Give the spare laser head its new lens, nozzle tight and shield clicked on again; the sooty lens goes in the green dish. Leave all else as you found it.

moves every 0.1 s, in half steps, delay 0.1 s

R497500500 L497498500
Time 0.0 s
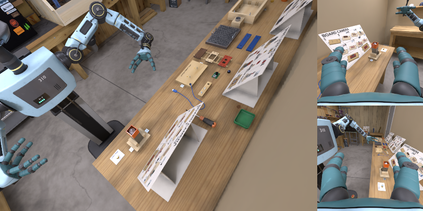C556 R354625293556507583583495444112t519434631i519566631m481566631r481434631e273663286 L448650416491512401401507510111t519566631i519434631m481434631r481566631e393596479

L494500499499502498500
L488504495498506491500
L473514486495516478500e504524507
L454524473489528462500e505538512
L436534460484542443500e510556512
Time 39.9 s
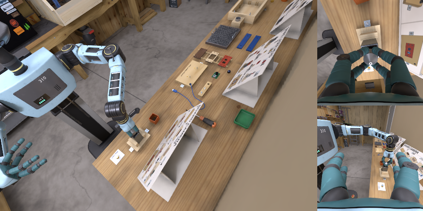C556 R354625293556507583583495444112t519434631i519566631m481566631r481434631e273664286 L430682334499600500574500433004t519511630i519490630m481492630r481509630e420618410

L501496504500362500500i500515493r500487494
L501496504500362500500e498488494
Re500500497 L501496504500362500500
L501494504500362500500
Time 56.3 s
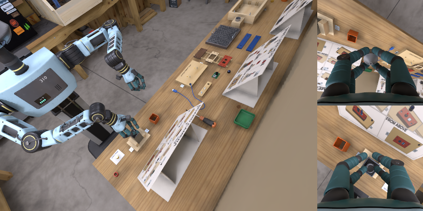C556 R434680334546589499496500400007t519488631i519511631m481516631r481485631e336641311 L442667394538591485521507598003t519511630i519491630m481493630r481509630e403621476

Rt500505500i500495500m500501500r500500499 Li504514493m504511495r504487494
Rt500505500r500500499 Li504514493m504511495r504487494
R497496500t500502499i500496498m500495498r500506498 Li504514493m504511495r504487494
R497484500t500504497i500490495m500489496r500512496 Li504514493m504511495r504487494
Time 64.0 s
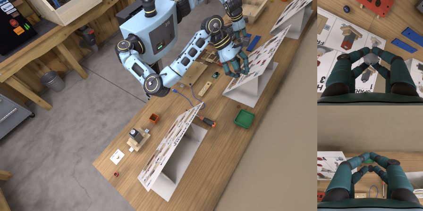C556 R561629365553574459439500421000t519494630i519504631m481515631r481488631e473628359 L599667469538591485521507598003t519511630i519492630m481493630r481509630e560621552

R510608500 Li505515493m505511495r505487494
R512622498e480556501 Li505515493m505511495r505487494
R514626499e480554504 Li505515493m505511495r505487494
R517626496e484552508 Li505515492m505511495r505487494
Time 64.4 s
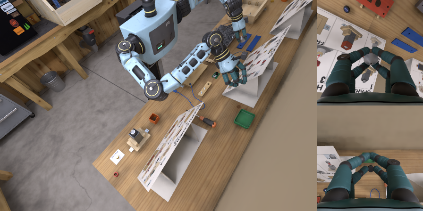C556 R563645365553574459439500421000t519494630i519504631m481515631r481488631e471637360 L600667469538591485521507598003t519511630i519492630m481493630r481509630e560621552

R521624493e489550512 Li505515492m505511495r505487494
R524624488e493548516 Li505515492m505511495r505487494
R529622484e498544520 Li505515492m505511495r505487494
R535620479e506538523 Li505514493m505511495r505487494
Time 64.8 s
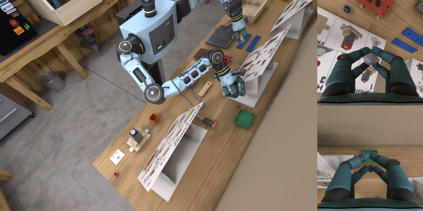C556 R567667364553575459439500421000t519494630i519504631m481515631r481488631e468645361 L599667469538591485521507598003t519511630i519492630m481493630r481509630e560621552

R538618474e513534528 Li505514493m505511495r505487494
R544612469499498498500e521528532 Li505515493m505511495r505487494
R547602466e531520537 Li505515493m505511495r505487494
R543586467 Li505515492m505511495r505487494
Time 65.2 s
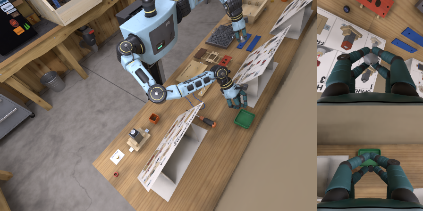C556 R574687360552575459439500421000t519494630i519504631m481515631r481488631e470651366 L599667469538591485521507598003t519511630i519492630m481493630r481509630e560621552

R536566471 Li505515492m505511495r505487494
R522540479 Li505515492m505511495r505487494
Li505515492m505511495r505487494
Li505515492m505511495r505487494
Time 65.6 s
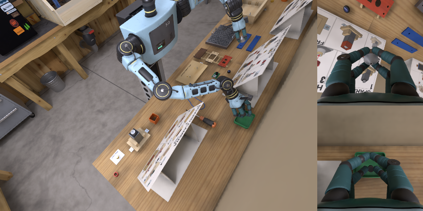C556 R581700355553575459439500421000t519494630i519504631m481515631r481488631e476653371 L600667469538591485521507598003t519511630i519492630m481493630r481509630e560621552

Li505514493m505511495r505487494
Li505514493m505511495r505487494
Li505515492m505511495r505487494
Li505515492m505511495r505487494
R497500500 Li505514493m505511495r505487494
R497504500 Li505514493m505511495r505487494
R497508500 Li505514493m505511495r505487494
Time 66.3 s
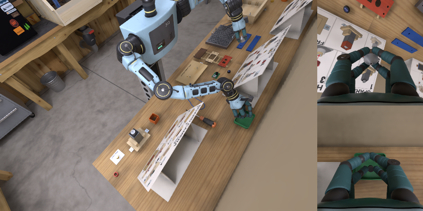C556 R582701354553574459439500420000t519494630i519504631m481515631r481488631e476653372 L600667469538591485521507598003t519511630i519492630m481493630r481509630e560621552

R497510500 Li505515492m505511495r505487494
R497510500 Li505515492m505511495r505487494
R496510501 Li505514493m505511495r505487494
R496510501 Li505514493m505511495r505487494
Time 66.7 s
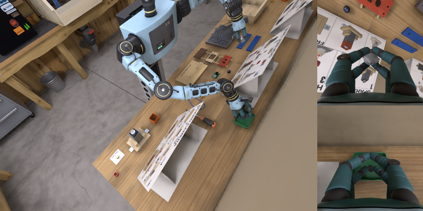C556 R582703354553574459439500420000t519494630i519504631m481515631r481488631e476654372 L599667469538591485521507598003t519511630i519492630m481493630r481509630e560621552

R497510500 Li505514493m505511495r505487494
R497512500 Li505515493m505511495r505487494
R497512500 Li505515493m505511495r505487494
R497512500 Li505515492m505511495r505487494
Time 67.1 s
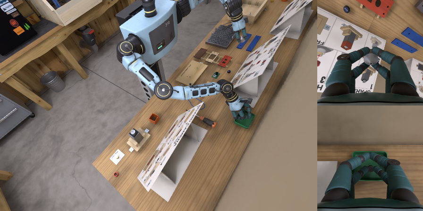C556 R582705354553574459439500420000t519494630i519504631m481515631r481488631e476654373 L599667469538591485521507598003t519511630i519492630m481493630r481509630e560621552

R497510500 Li505515492m505511495r505487494
R497510500 Li505515492m505511495r505487494
R496510501 Li505515492m505511495r505487494
R496512501 Li505514493m505511495r505487494
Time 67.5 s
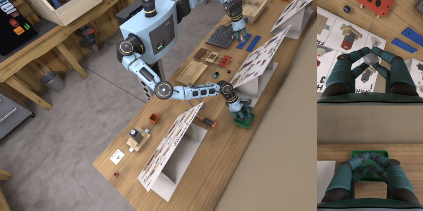C556 R582707354553574459439500420000t519494630i519504631m481515631r481488631e476655374 L599667469538591485521507598003t519511630i519492630m481493630r481509630e560621552

R496510501 Li505514493m505511495r505487494
R497498500 Li505514493m505511495r505487494
Li505514493m505511495r505487494
Li505514493m505511495r505487494
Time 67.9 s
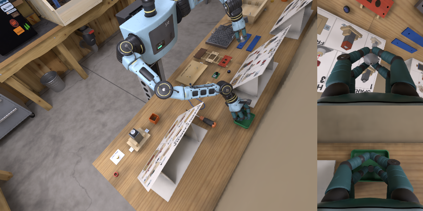C556 R582707354553574459439500420000t519494630i519504631m481515631r481488631e476655374 L599667469538591485521507598003t519511630i519492630m481493630r481509630e560621552

Li505514493m505511495r505487494
Li505514493m505511495r505487494
Li505514493m505511495r505487494
Li505514493m505511495r505487494
